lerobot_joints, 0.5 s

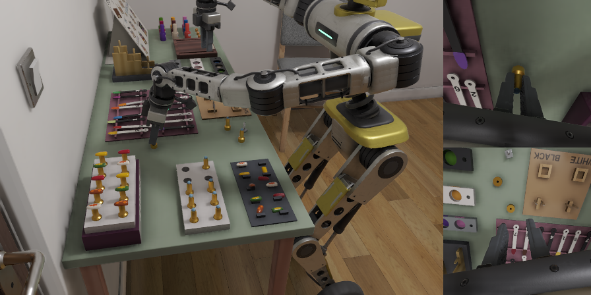R joints 105 79 -93 117 -82 100 -156, 360 -350 182, 1 0 -100, -26 97 0, 27. L joints 78 -5 -84 45 68 -74 36, 591 -43 31, 25 -7 -97, 26 97 0, 10. Torso joints 365. Base. Camera 627 886 636, -21 -79 -57, -97 25 1
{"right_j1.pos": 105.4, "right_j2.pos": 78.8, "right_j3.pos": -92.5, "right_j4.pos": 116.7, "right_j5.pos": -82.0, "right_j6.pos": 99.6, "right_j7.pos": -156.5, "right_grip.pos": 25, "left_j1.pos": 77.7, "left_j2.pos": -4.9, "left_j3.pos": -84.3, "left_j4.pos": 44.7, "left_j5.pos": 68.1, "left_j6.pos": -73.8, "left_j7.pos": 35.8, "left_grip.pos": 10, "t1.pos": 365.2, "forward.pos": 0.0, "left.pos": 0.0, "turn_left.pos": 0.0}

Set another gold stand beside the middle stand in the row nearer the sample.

{"right_j1.pos": 105.4, "right_j2.pos": 78.7, "right_j3.pos": -92.5, "right_j4.pos": 116.7, "right_j5.pos": -82.0, "right_j6.pos": 99.6, "right_j7.pos": -156.4, "right_grip.pos": 25, "left_j1.pos": 79.7, "left_j2.pos": 6.0, "left_j3.pos": -82.3, "left_j4.pos": 61.1, "left_j5.pos": 68.5, "left_j6.pos": -79.2, "left_j7.pos": 40.0, "left_grip.pos": 0, "t1.pos": 365.2, "forward.pos": -0.2, "left.pos": 0.0, "turn_left.pos": 0.0}
